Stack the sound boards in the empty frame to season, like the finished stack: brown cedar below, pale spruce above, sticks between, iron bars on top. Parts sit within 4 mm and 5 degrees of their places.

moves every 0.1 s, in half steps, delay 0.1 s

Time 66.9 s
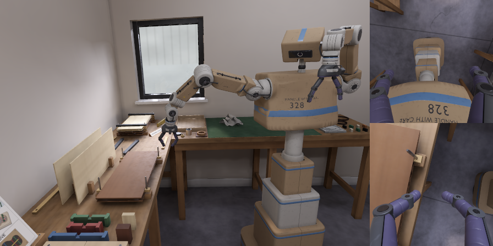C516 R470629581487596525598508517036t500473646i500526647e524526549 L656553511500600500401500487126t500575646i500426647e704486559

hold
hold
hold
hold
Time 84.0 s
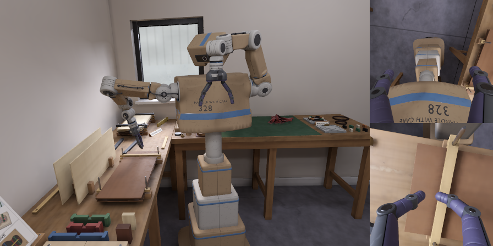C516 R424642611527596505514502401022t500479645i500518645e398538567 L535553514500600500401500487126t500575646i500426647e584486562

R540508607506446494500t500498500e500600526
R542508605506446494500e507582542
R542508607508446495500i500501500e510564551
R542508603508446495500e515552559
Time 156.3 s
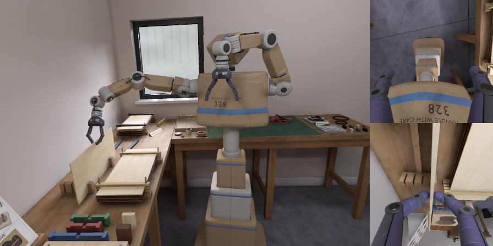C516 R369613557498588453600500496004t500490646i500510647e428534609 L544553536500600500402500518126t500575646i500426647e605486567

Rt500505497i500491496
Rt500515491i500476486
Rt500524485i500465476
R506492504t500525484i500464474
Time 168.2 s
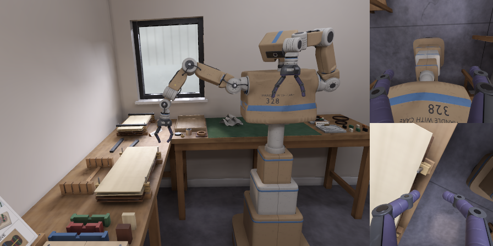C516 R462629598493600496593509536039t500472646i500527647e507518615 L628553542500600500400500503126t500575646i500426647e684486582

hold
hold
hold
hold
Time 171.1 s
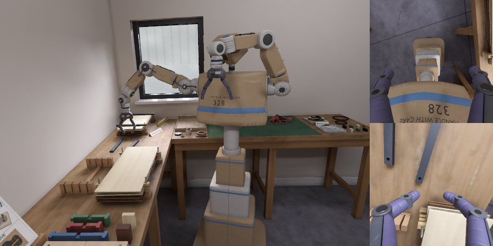C516 R390628648500600500599500510040t500472646i500528647e436519648 L535553547500600500404500529126t500575646i500426647e599486571

R504496502 B509444471
B508448474
B507453477
B507458478
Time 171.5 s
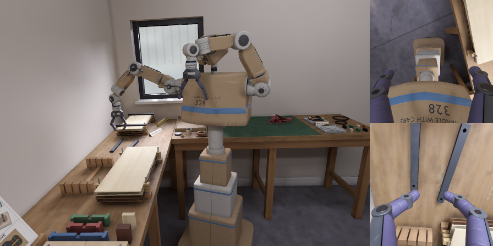C516 R369628666500600500600500502040t500472646i500528647e416519663 L506553554501600500407500537126t500575646i500426647e572486572

B506464481
B505472486
B504479490
B502487493
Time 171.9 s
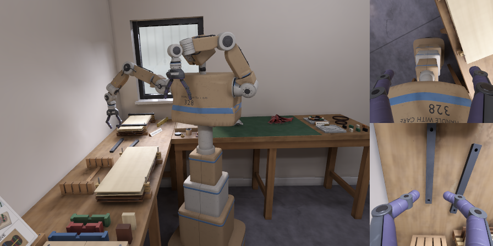C516 R357628679500600500600500496040t500471646i500528647e404519673 L487553560501600500409500542126t500575646i500426647e555486574

hold
hold
hold
hold
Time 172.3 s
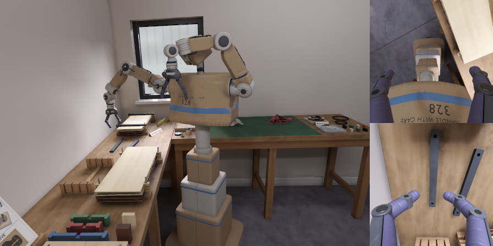C516 R355628683500600500600500495040t500472646i500528647e401519676 L484553561500600500410500543126t500575646i500426647e551485575

hold
hold
hold
hold
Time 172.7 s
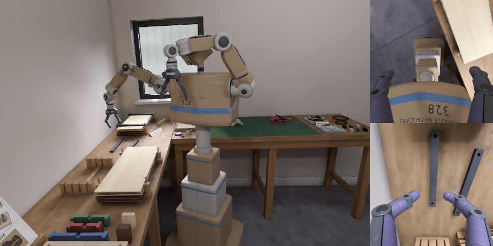C516 R355628682500600500600500495040t500471646i500528647e401520675 L484553561500600500410500543126t500575646i500426647e550486575

hold
hold
hold
R506516502
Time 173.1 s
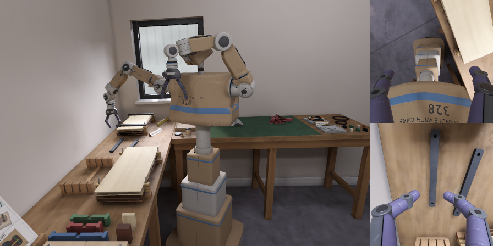C516 R355628682500600500600500495040t500471646i500528647e401519675 L484553561500600500410500543126t500575646i500426647e551486575

R508536501
R510560501
R510576503i500499500
R510580503
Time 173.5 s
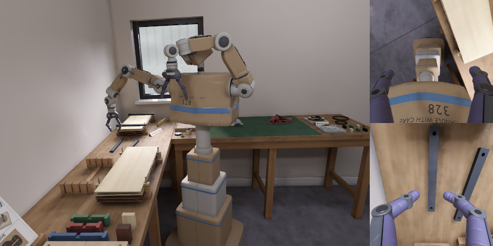C516 R356638683500600500600500495040t500471646i500528647e399524676 L484553561500600500410500543126t500575646i500426647e550486575

R508572501
R506558502500498502500t500504500i500494499
R506550502t500499500i500499500
R504546502t500505499i500492498
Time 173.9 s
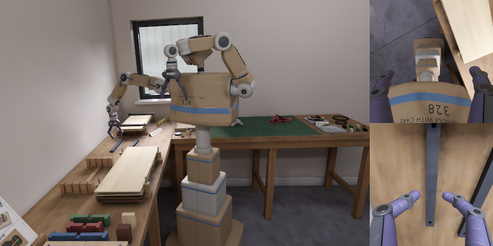C516 R357652683500600500600500496035t500473646i500525646e396536676 L484553561500600500410500543126t500575646i500426647e551486575

R504546500t500501500i500499500
R504544500t500504499i500495499
R504536502t500503501i500498501
R504524502t500503501i500497501
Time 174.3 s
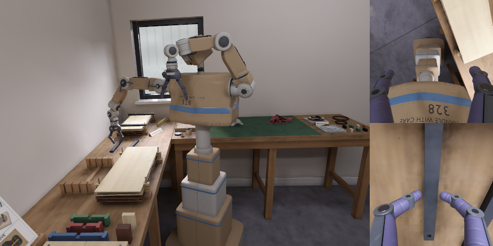C516 R357662683500600500600500496029t500476645i500521645e394545676 L484553561500600500410500543126t500575646i500426647e551486575

R502510500t500503501i500497501
R502502500t500505500i500496500
Rt500505500i500500501
Rt500505499i500493498
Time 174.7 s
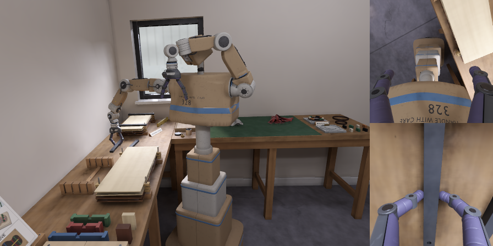C516 R357665683500600500600500496023t500480647i500520647e394549675 L484553561500600500410500543126t500575646i500426647e551486575

R504498500t500514494i500477490
Rt500524488i500464480
R504494500t500526486i500461477
R504476500t500527487
R504454500t500526487
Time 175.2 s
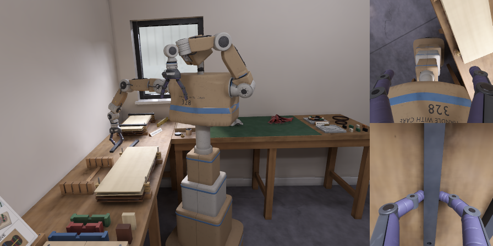C516 R357665683500600500600500496019t500482646i500518646e394549675 L484553561500600500410500543126t500575646i500426647e551486575

R502432502
R502416502
R502410502
R502418502
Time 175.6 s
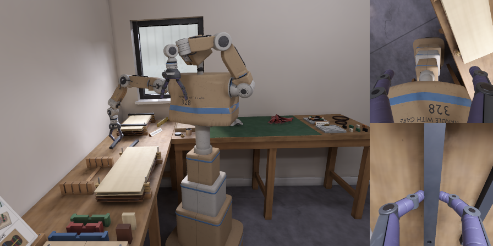C516 R357655683500600500600500496019t500482646i500518646e395539676 L484553561500600500410500543126t500575646i500426647e551486575

R502428502
R504442502
R504462502
R504482500
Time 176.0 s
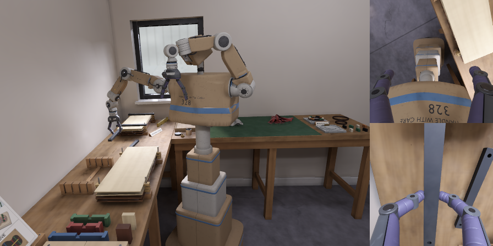C516 R357641683500600500600500496019t500482646i500518646e398528676 L484553561500600500410500543126t500575646i500426647e551486575

hold
hold
R517484485500490500500
R531476463500480500500
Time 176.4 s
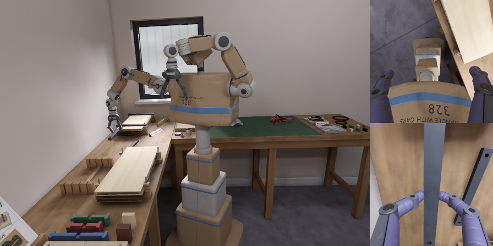C516 R357640683500600500600500496019t500482646i500518646e398527676 L484553561500600500410500543126t500575646i500426647e551486575

R549466440500468500500
R560460425500460500500
R568458418500454498500
R570458414498452498500
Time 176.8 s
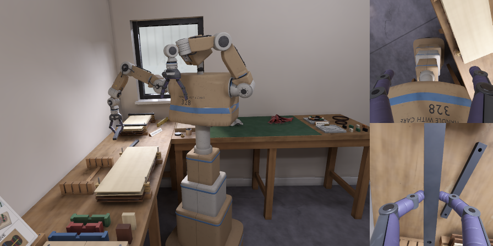C516 R365636672500600501599500516019t500482646i500518646e401518674 L484553561500600500410500543126t500575646i500426647e551486575

R570464414498452498500
R570468414498452498500
R573476410500450498500
R571482410500450498500
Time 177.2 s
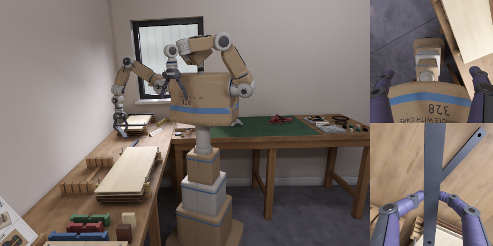C516 R380629654500600500587500549019t500482646i500518646e404509669 L484553561500600500410500543126t500575646i500426647e551486575

R573488408498450498500
R571492410498450498500
R575496408498450498500
R573498410500450498500
